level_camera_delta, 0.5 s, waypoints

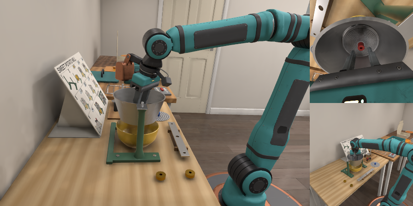R -35 273 731, -20 97 12, -53 0 -85, 36. Camera 425, 3 34 94, 100 -8 0

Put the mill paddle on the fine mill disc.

R482413562505497510505
